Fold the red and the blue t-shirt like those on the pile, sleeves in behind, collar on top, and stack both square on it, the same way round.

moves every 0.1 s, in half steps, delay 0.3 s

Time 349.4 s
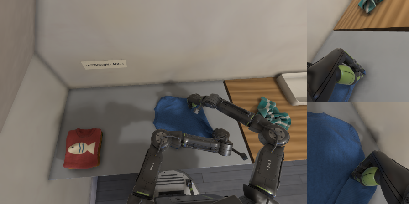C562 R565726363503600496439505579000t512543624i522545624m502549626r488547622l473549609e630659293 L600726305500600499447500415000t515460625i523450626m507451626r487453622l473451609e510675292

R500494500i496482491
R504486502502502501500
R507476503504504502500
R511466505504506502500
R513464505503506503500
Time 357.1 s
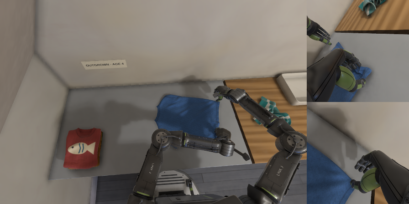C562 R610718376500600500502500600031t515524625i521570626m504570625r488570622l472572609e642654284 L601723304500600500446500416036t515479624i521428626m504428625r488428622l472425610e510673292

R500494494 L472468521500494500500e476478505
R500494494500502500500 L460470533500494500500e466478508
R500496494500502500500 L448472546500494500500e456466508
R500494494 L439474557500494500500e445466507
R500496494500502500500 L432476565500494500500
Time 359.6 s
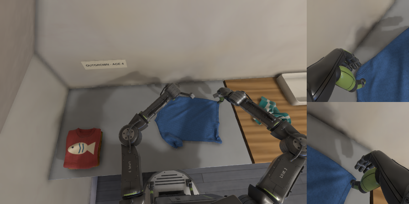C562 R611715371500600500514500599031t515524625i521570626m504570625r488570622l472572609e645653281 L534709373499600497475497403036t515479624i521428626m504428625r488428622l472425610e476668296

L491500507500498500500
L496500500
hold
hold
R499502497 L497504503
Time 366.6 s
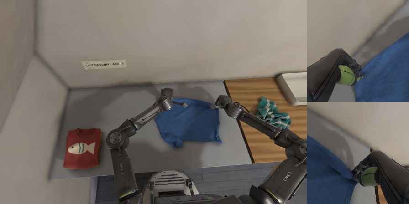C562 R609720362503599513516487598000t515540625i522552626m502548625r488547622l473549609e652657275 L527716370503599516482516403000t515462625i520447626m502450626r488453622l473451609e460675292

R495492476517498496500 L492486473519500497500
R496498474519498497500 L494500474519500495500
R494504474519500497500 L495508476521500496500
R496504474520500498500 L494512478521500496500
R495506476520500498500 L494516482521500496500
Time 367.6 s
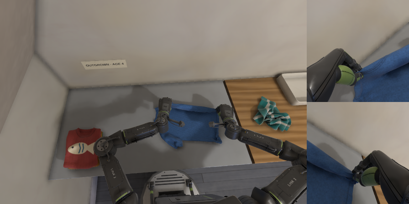C562 R608719351508589545514455588000t515540625i522552626m502548625r488547622l473549609e660663266 L525713359510586551484552416000t515462625i521447626m502450626r488453622l473451609e445682285

R497506492509500499500 L496522498509500499500
R498506495 L499518497505500498500
R497500497503500499500 L499508497
R499498497
L498498499502500501500
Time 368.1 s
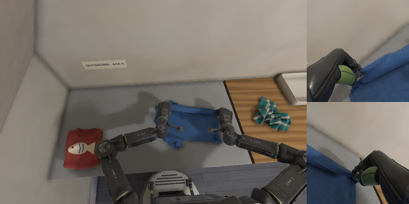C562 R607722349509584554514445582000t515541625i522553626m502549625r488547622l473549609e661667266 L525720359511580560485561422000t515462625i521447626m502450626r488453622l473451609e444690283

hold
hold
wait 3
L500498506496500500500
L500498515491500501500
L503500523489500500500
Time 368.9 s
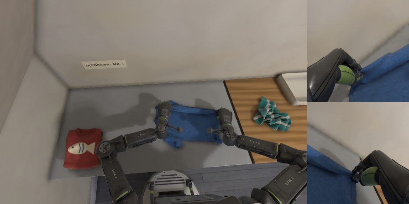C562 R607722349510583555514444582000t515541625i522553626m502549625r488547622l473549609e661668266 L525721359511579560485561422000t515462625i521447626m502450626r488453622l473451609e444691282

L504502528487500501500
L503504529483500504500
L503502529481500503500
L504502528480500502500e525468519
L503502525481500503500
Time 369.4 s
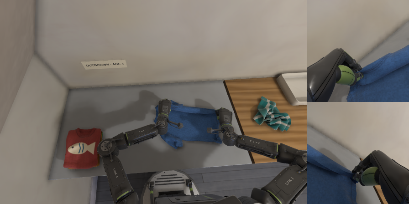C562 R607722349510583555514444582000t515541625i522553626m502549625r488547622l473549609e661668266 L526722362510583555485556419000t515462625i521447626m502450626r488453622l473451609e447689285

L501502518486500503500
L502500512490500502500
L500498506496500500500
hold
hold
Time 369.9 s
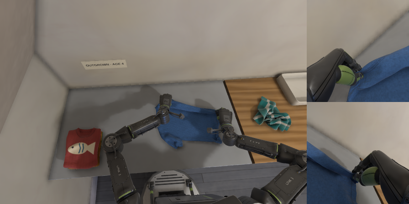C562 R608722349510583555514445582000t515541625i522553626m502549625r488547622l473549609e661668266 L527724370507592539484540410000t515462625i521447626m502450626r488453622l473451609e453682289

hold
hold
L498492490504500500500
L495488481509500499500
L494486472512500498500
L493488465514500497500
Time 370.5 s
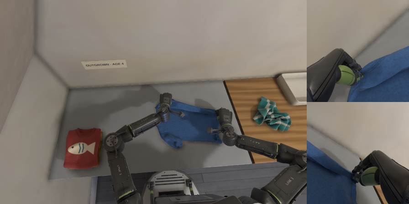C562 R607722349510583555514444582000t515541625i522553626m502549625r488547622l473549609e661668266 L527724371507593537484538409000t515462625i521447626m502450626r488453622l473451609e454682289

L494494463514500497500
L493500465509500499500
L495502470504500500500
L495504476503500499500e488502493
L495504485
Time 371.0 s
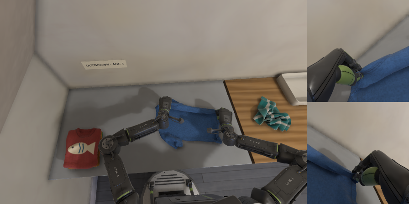C562 R607722349509583555514444582000t515541625i522553626m502549625r488547622l473549609e661668266 L526722364509588547484548413000t515462625i521447626m502450626r488453622l473451609e448685286

hold
L499498497
hold
Lm503510495
L498496499t503476489i499514494m502503497r499494500l499495501
L498494499t501497497i500497499m501490500r499488501l498488501
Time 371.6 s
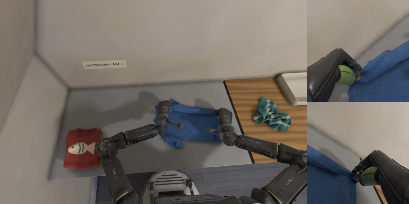C562 R607722349510583555514444582000t515541625i522553626m502549625r488547622l473549609e661668266 L525723359509587549484550415000t515462625i521447626m502450626r488453622l473451609e446686285

L498492499t500513500i500486500m499485499r499480500l499481501
L499492497t500516500i501484499r500484500l500481500
L499492497t500518501i501485499m500487500r501490499l502489499
Lt500507500i500494499m500493500r501495499l501495499
Li500499500m500497500
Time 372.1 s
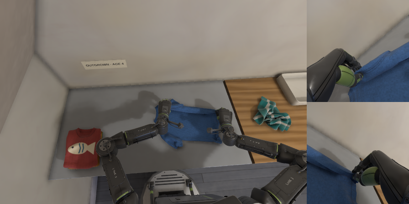C562 R607722349510583555514444582000t515541625i522553626m502549625r488547622l473549609e661668266 L525722359509587549484550415011t515465624i521439626m504439625r487438622l471436611e446686285

Lr500498500
Lt500499500i500501500
hold
L499496497
L499490497496500500500
L499482497490500502500
L499472497486500503500
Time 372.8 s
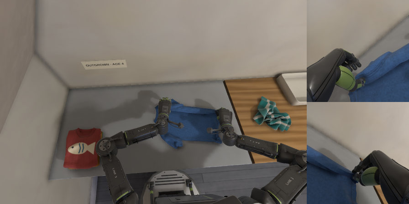C562 R607722349510583555514444582000t515541625i522553626m502549625r488547622l473549609e661668266 L525721359509587549484550415031t515476624i521431625m504431625r487430622l472428610e446685285

L499468497479502504500
L500472500474502504500
L501480503470500505500
L504488506470500505500e528462516
L507494509470500505500
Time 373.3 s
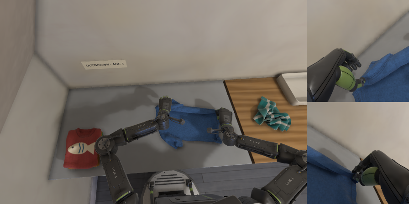C562 R607722349510583555514444582000t515541625i522553626m502549625r488547622l473549609e661668266 L525716359507593537483537409030t515476624i521431625m504431625r487430622l472428610e447679286

L510498513470500505500
L515498517470500505500
L519496523470500505500
L520496526470500505500
L520498526472502506500
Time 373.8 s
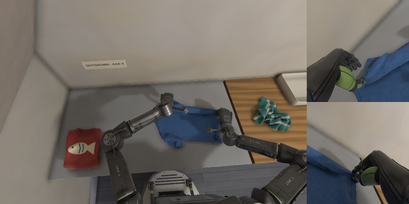C562 R607722349510583555514445582000t515541625i522553626m502549625r488547622l473549609e661667266 L527715361502600509482509402030t515476624i521431625m504431625r487430622l472428610e455671290

L518498525476502505500
L515498521483500504500
L509498515488500502500
L502498505
L500498500
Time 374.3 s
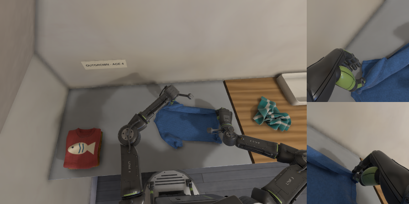C562 R608722349510583555514445582000t515541625i522553626m502549625r488547622l473549609e661667266 L532714367497599483481483403030t515476624i521431625m504431625r487430622l472428610e474668295

hold
hold
L497500501503504499500r500501500l500501500
L498500506505510498500t500495499i500503499m500502499
L499504508508516497500t500501500i500501500m501500500
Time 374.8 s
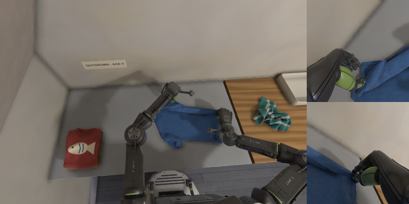C562 R607722349510583555514444582000t515541625i522553626m502549625r488547622l473549609e661667266 L533714369496598480482480404030t515476624i521431625m504431625r487430622l472428610e481668296

L500510511510522496500t500494499i500503499m500502499
L500516511510526496500t501489498i500506499m500503500
L501518509510526496500t501484496i500508498m500504499
L500522506513526495500t500503501i500497501m500499501
L498524506513526495500t499510503
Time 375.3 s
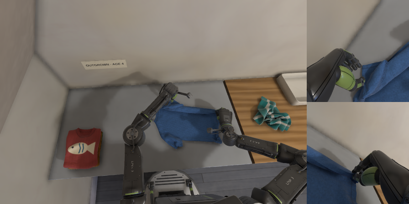C562 R607722349510583555514444582000t515541625i522553626m502549625r488547622l473549609e661667266 L533717371496599487468486406026t515473623i521433625m504432625r487431621l472429610e479670296

L497528503510520496500t499512503i500494502
L497530501509514495500e483522495
L498528499507510494500e484518496
L496520498506506496500
L499510497
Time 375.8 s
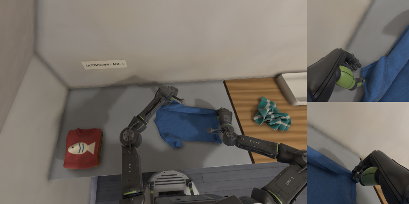C562 R607722349510583555514444582000t515541625i522553626m502549625r488547622l473549609e661667266 L534723374498600496449496414026t515473624i521432625m504432625r487431621l472429610e475677295

hold
hold
hold
L496498498
L496500498500502500500
L499504497
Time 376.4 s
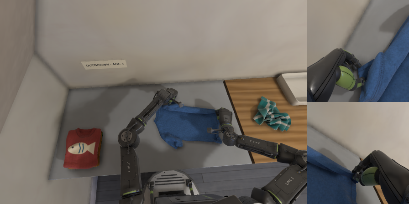C562 R607722349510583555514444582000t515541625i522553626m502549625r488547622l473549609e661668266 L534728374500600500444500417028t515475624i521432626m504432625r487431621l472429610e472680295

L499504497
L499504497
L499504497
L499504497
L499504497
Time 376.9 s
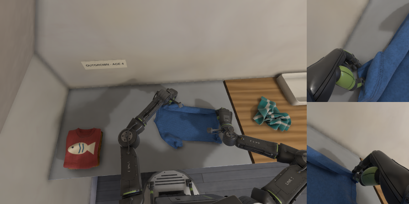C562 R607722349510583555514444582000t515541625i522553626m502549625r488547622l473549609e661668266 L534729374500600500444500417028t515475624i521432626m504432625r487431621l472429610e472680295

L498506499
hold
hold
hold
Lt500495500i500506500m500505500r500505500l501506500
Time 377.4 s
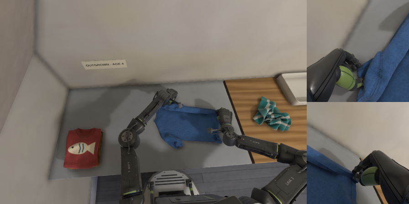C562 R607722349510583555514444582000t515541625i522553626m502549625r488547622l473549609e661668266 L534730374500600500444500417028t515475624i521432626m504432625r487431621l472429610e472681295

hold
Li500507500m500506500r500505500
Lt500496500i500507500m500506500r500505500l500506500
Lt500496500i500507500m500506500r500505500l500506500
Lt500496500i500507499m500506499r500505500l500506500
Lt500496500i500507499m500506499r500505500l500506500
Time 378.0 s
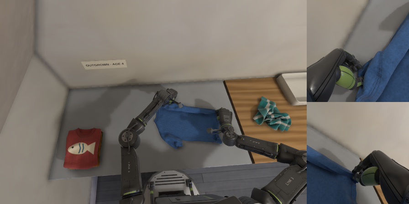C562 R607722349510583555514444582000t515541625i522553626m502549625r488547622l473549609e661668266 L534730374500600500444500417020t515472624i521437626m504437626r487436622l473435610e473681295

Lt500495500i500506500m500505500r500505500l500506500
Lt500495500i500505500m500504500r500505500l500506500
Lt500495500i500506499m500504500r500505500l500506499
Lt500494500m500505500r500505500l500506499
Lt501494500m500505500r500505500
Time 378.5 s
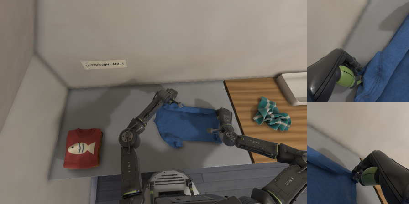C562 R607722349510583555514444582000t515541625i522553626m502549625r488547622l473549609e661668266 L534730374500600500444500417007t515468624i521446625m504445625r487443622l472443610e473681295

Lt501497499i500502499m500501500r500505500
L498506499t502483494i499510496m500504498
Lt504471488i498516493m501507496
L499504497t505462482i497519491m501510495
L499504497
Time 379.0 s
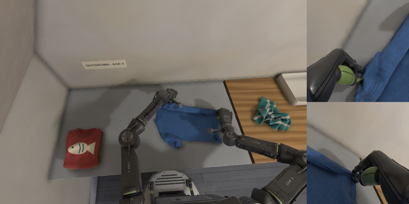C562 R607722349510583555514444582000t515541625i522553626m502549625r488547622l473549609e661668266 L534730374500600500444500417000t514465626i521450626m504451626r487450622l472451609e473681295

L498504499
hold
L500504500i497520490
hold
L498506499
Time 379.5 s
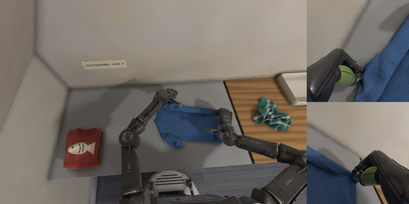C562 R607722349510583555514444582000t515541625i522553626m502549625r488547622l473549609e661668266 L534730374500600500444500417000t513462625i521451625m503452625r487453622l472451609e473681295

L498506499
L500506500
R498498499
hold
hold
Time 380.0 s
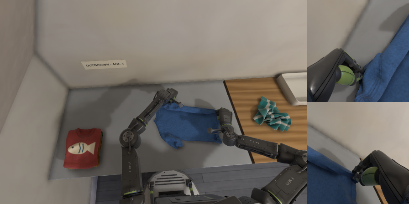C562 R607722349510583555514444582000t515541625i522553626m502549625r488547622l473549609e661668266 L534730375500600500444500417000t513461624i522452625m503452625r487453622l472451609e474681295

L498504499
hold
hold
L497506497
hold
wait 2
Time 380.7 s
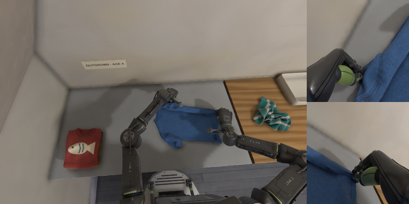C562 R607722349510583555514444582000t515541625i522553626m502549625r488547622l473549609e661668266 L534730375500600500444500417000t513461624i522452625m503452625r487453622l472451609e474681295

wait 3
L498504499
L498500499500498500500
L497494501
R498496499 L498486504500498500500
L500476506500496500500
R498494499 L501468507500496500500
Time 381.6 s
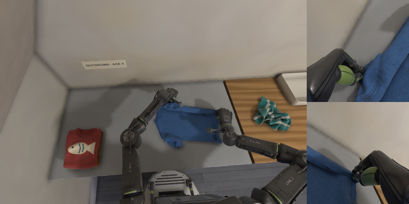C562 R607722349510583555514444582000t515541625i522553626m502549625r488547622l473549609e661668266 L535730375500600500444500417000t513461624i522452625m503452625r487453622l472451609e474681295

R500494500 L501464507500496500500
R500492500499498502500 L500460506500494500500
R499492502 L500454504500492500500
R498490504498500499500 L499446502503490497500
R498490506498500499500 L498442499508488497500
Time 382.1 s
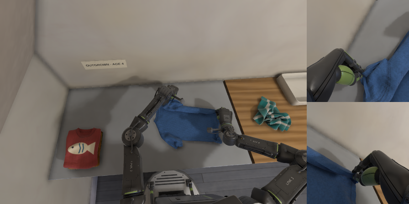C562 R607721350509583555514445582000t515541625i522553626m502549625r488547622l473549609e661668266 L535723378500600500447500415000t513461624i522452625m503451625r487453622l472451609e477678296

R498488506 L495440496510484496500
R500488506498500499500 L498442495511484494500
R500488504 L497452492511486494500e477474497
R499490502 L496462488513486495500
R498492499 L493472475518484494500
